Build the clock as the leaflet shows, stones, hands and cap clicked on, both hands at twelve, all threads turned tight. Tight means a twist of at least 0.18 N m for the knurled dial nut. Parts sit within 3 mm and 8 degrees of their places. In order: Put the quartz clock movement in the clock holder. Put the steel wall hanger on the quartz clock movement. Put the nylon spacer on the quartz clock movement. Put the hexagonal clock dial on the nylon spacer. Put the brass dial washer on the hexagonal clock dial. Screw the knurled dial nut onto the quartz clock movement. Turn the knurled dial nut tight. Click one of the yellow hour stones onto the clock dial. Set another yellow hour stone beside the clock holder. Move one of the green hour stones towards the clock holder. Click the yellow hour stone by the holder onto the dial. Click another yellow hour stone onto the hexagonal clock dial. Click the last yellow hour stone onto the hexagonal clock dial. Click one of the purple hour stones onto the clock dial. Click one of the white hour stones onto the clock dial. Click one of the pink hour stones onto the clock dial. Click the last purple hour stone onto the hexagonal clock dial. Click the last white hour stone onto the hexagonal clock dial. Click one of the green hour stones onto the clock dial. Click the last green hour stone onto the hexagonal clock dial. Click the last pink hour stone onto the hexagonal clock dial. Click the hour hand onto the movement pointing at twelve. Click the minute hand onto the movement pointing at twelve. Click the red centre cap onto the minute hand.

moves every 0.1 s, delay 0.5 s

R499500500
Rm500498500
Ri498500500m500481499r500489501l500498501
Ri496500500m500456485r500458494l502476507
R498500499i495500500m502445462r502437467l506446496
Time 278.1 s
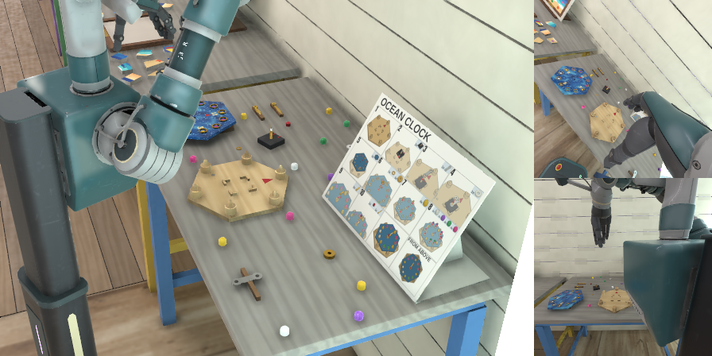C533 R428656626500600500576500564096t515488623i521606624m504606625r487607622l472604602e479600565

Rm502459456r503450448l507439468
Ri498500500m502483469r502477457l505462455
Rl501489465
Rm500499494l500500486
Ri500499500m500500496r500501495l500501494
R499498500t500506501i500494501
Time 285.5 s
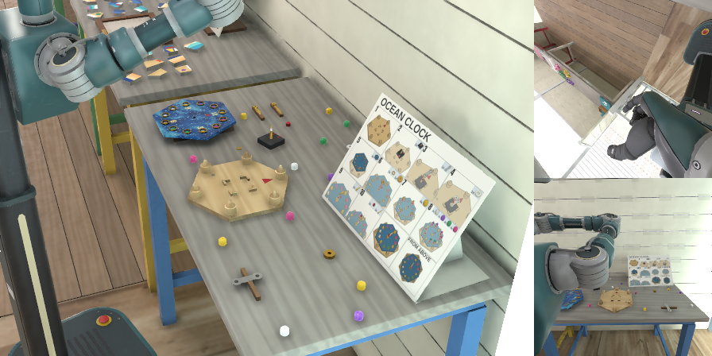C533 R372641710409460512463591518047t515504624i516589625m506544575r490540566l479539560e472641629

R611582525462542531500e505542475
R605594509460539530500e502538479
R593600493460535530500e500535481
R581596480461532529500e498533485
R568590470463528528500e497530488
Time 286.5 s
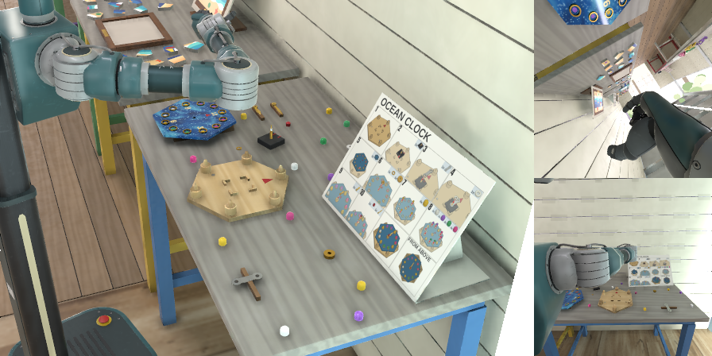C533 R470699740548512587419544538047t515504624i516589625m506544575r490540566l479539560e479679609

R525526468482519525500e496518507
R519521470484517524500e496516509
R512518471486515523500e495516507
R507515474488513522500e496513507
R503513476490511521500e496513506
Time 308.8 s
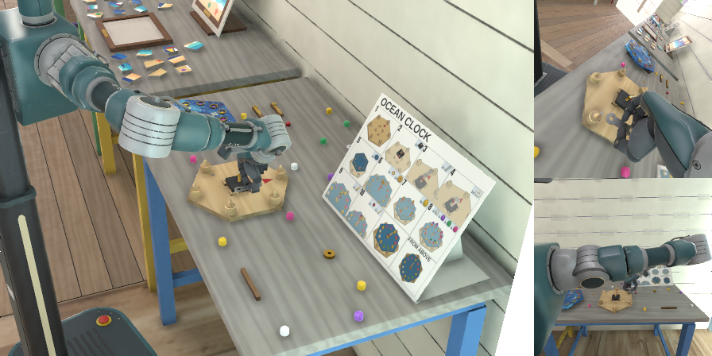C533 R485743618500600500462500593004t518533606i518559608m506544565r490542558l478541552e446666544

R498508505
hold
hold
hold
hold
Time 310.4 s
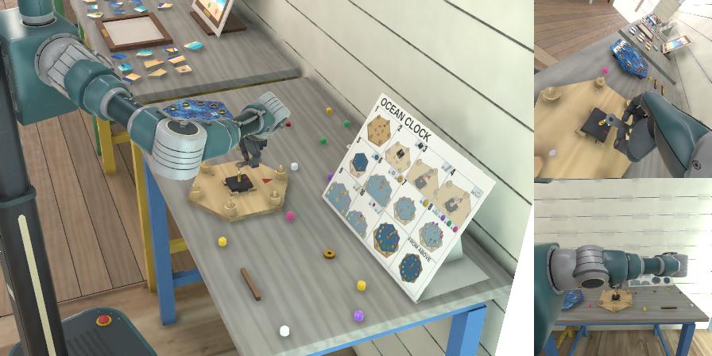C533 R485744640500600500463500593004t518532607i519559607m506544565r490542557l478541552e454679552

R497500501492503500500
R497502502493503500500
R498503501t500505497i500497498
R498507500
R498510499500500500500
R499513500
R499513501
R498513501
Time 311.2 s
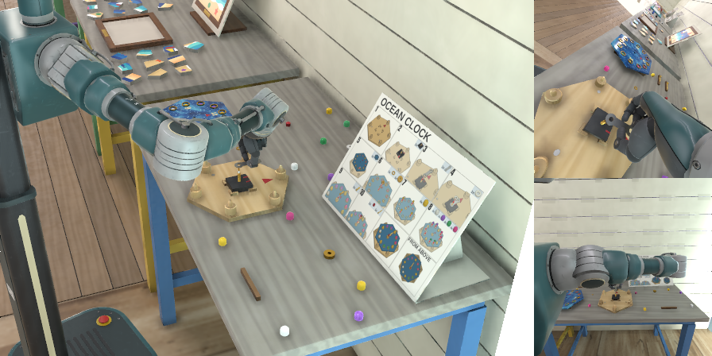C533 R484744640500600493466507594004t518532607i519559607m506544565r490542557l478541552e455681553

R498512500
R498512500
R499512500
R499508500
hold
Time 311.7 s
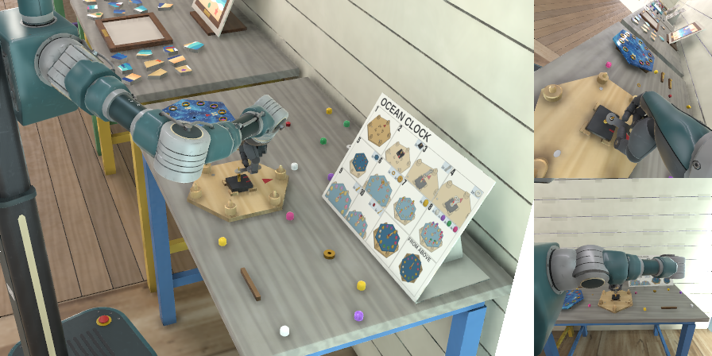C533 R484750640499600493466507594004t517533607i518559607m506544565r490542557l478541552e455683554

hold
hold
hold
Rt500502499i500498499
Rt500500501i500499500
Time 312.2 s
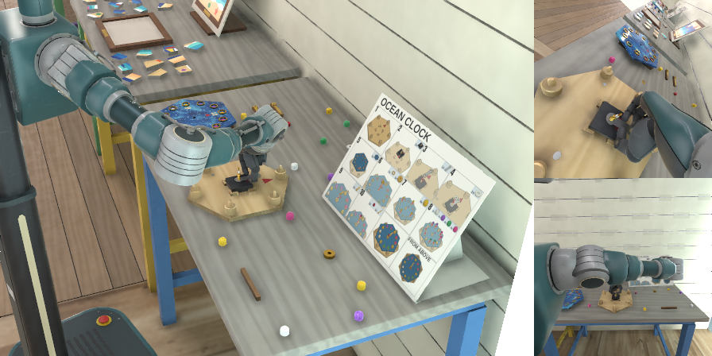C533 R484755640499600493466507594004t517533607i518559607m506544565r490542557l478541552e455685555

Rt500499500i500501500
R498497501t500498500i500502500
R499486501t500497500i500503500
R501475502500501500500t500493500i499508500m500499504r500499504l500499503
R511474509500508500500t500491501i499510500m500500506
R522483517501515500500i499508500m500500506
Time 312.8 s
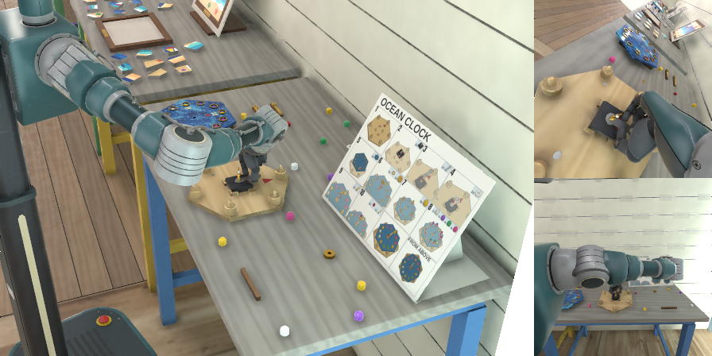C533 R484755640499600493466507594004t517532607i518559608m506544565r490542557l478541552e455684555

R530492522501519499500t499497499m500500505r500500502l501498503e511507514
R532499523501520499500r500500502l501498503e511508515
R532501523501521498500m500500502r500500502e511513518
R532502523501521498500m500500501r500500502l500500502e511514519
R531502522500521498500m500500501r500500502
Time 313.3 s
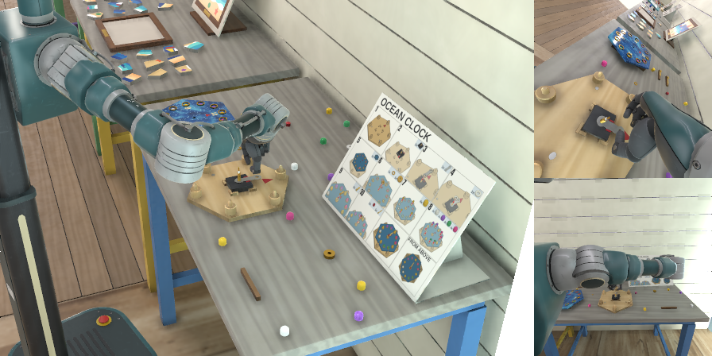C533 R489747643499600493476506597019t517523608i517570608m506544570r490541561l478540555e457684556

R532501523501521498500r500500502
R531502523501521499500l500501501
R532502523501521499500r500499501
R532502523500521498500r500499501
R532502523500521498500
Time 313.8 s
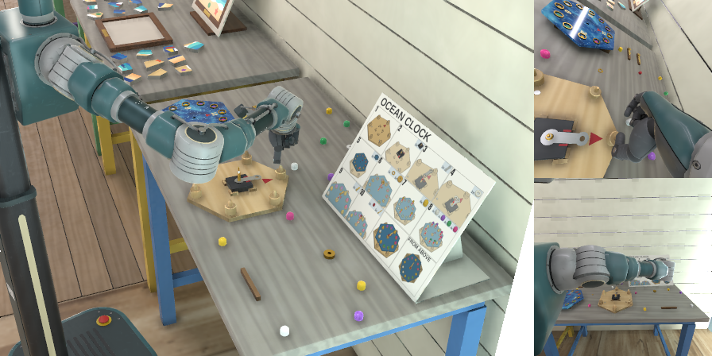C533 R506747655498600495511506599019t516523606i517571608m506543574r490541564l478538558e462689565

R531502523501521498500l501500500
R531502523501521498500
R531502522500521498500
R532502523500521498500
R531502522500521498500
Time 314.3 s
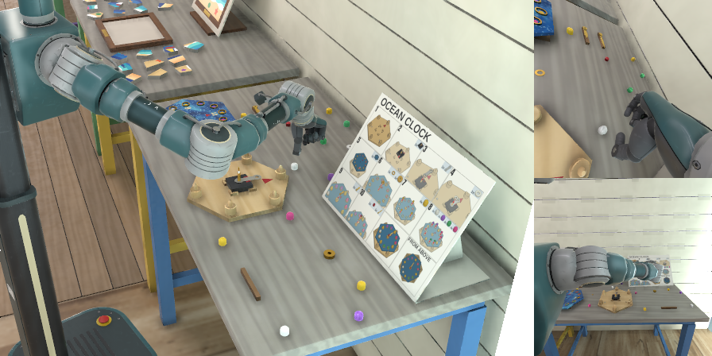C533 R522748667497600496546504589020t516523606i517571608m506543574r490540566l478539559e468695578

R531502523501521498500
R531502522500521498500
R530503522500520498500e505496550
R526503519500518498500
R520503514500514498500
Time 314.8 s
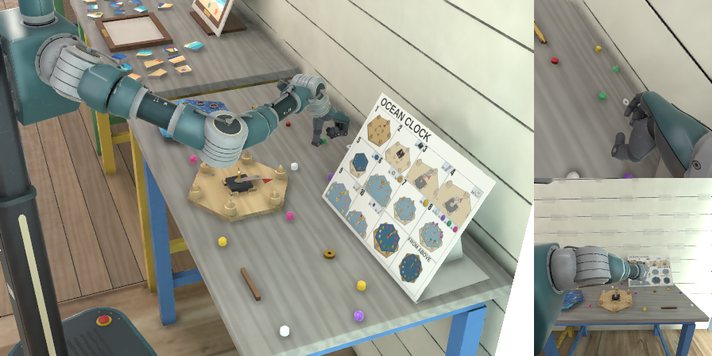C533 R539749679498600499575503566020t516523606i517571608m506543574r490540566l479539559e473699596

R510503508500508498500
R502501502500503499500
hold
R498499499
hold
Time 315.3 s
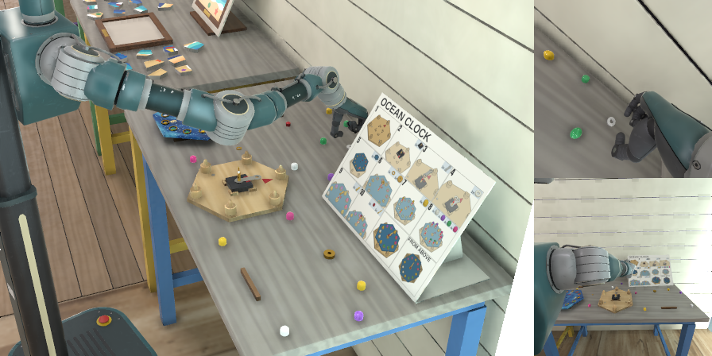C533 R555751689499600500593501538020t516523606i517571608m506543574r490540566l479539559e474697618

hold
hold
hold
R498511501
R498522502
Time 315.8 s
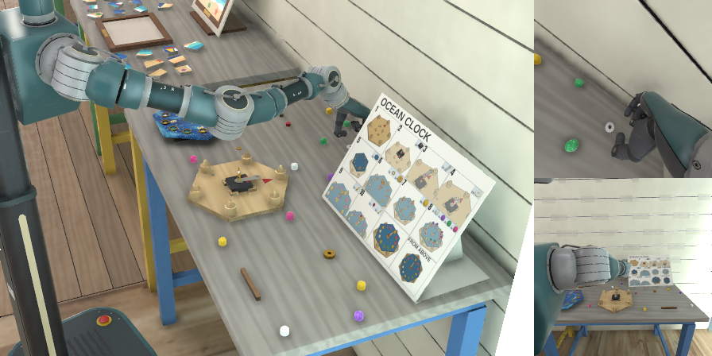C533 R555751690500600500593500537020t516523606i517571608m506543574r490540566l479539559e474697620

R497526503
R498519503
R498514501
R498510500
R498506499
hold
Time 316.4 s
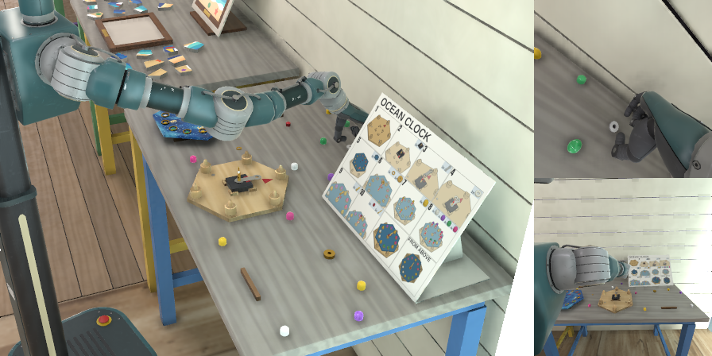C533 R555758690499600500593500537020t516523606i517571608m506543574r490540566l479539559e473699623

hold
hold
hold
hold
Ri499500501
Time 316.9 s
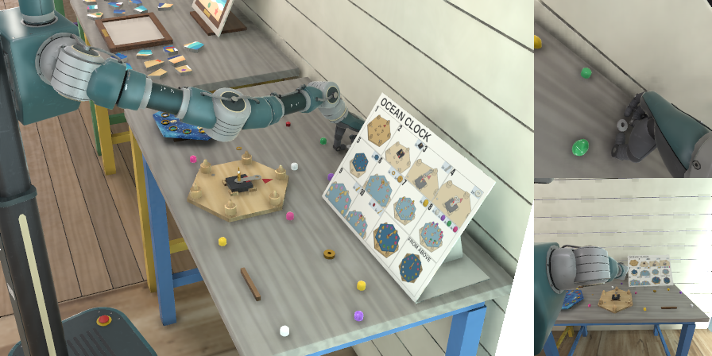C533 R555763691500600500593500537019t516523606i517571607m506543574r490540566l479539559e472701625

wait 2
Rt501505500i500496501
R498501499
Ri501495500
Ri500495500
Rt500501500i500495500
Rt500502500i500496501
Rt500503500i500496501
Rt500503500i500496501
Rt500499500i500499500
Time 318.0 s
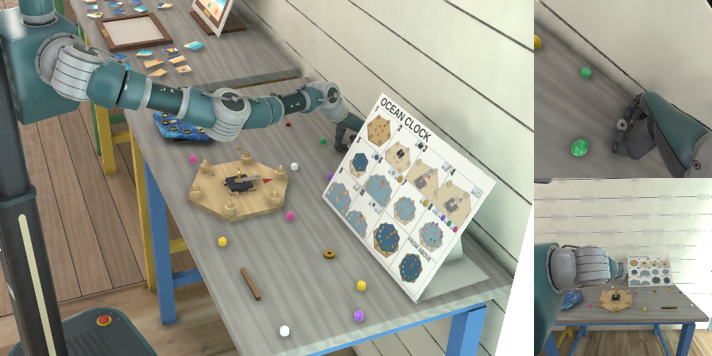C533 R555763691500600500593500537012t517528606i517566607m506543574r490540566l479539559e472701625

Rt500502499i500498499m500500499r500500499l500500499
Rt501503498i501497498m500500497r500500497l500500497
Rt501504499i501496499
Rm500500497r500500497l501500497
R498500500m500500497r500500497l501501498
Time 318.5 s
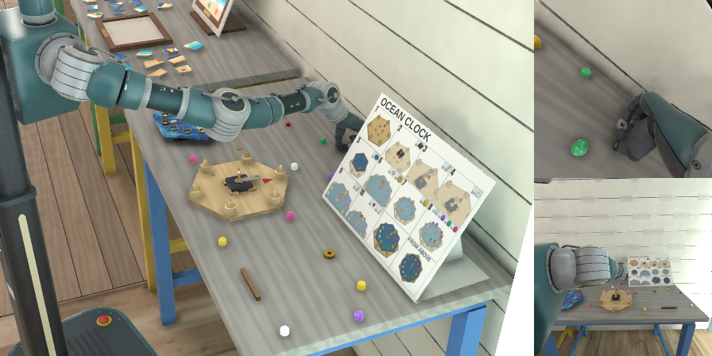C533 R555763691500600500593500537008t517529607i518562608m506543574r490540566l479539559e472701625

R498495500m500500497l501501498
R497487501m500500497r500500497l500500498
R496473499
R491462496t500504498i500495498m500500497r500501498l500501498
R478467486500501500500e505493461
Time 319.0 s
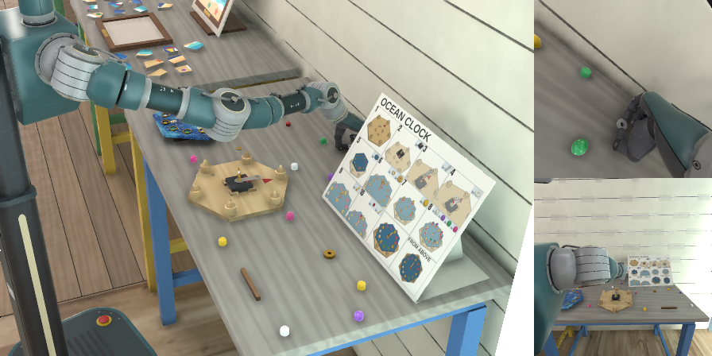C533 R555763691500600500593500537007t518530606i518562608m506543570r490540562l479539556e472701625

R463479476500502500500
R453490468500503500500m500501499r500501499
R451491468500503500500
R450493468500503501500
R451494469500503501500
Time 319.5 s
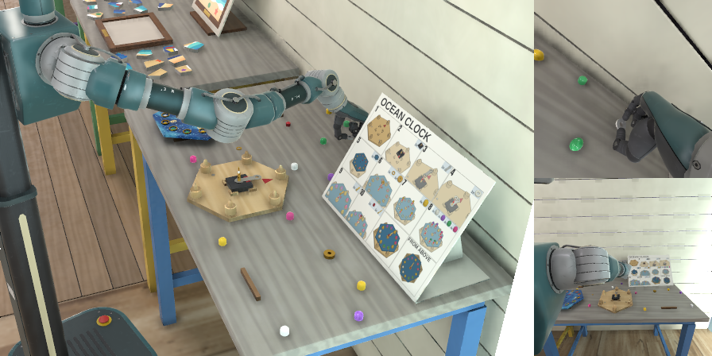C533 R552751689500600500593500536007t518531607i518561608m506543566r490541559l479541553e474698615

R451495468500503501500e488491455
R452494468500503501500e487487458
R451493468500503502500
R451494468499503502500
R451494468499503501500
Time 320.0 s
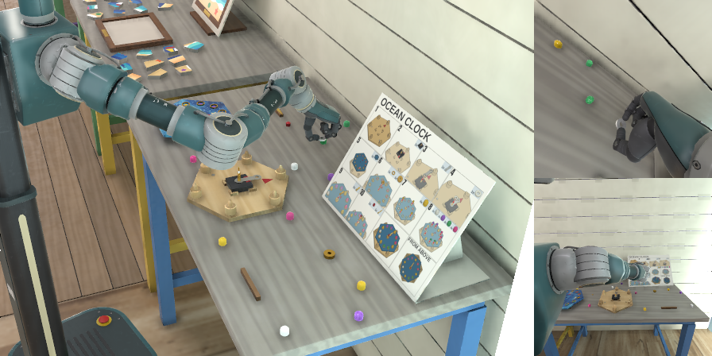C533 R528746672501600500595499531007t518531607i518561608m506544564r490542558l479541552e470699587

R452494468500503501500
R452493468500503501500
R452494468500503501500
R453494470500503501500
R458497473500503501500
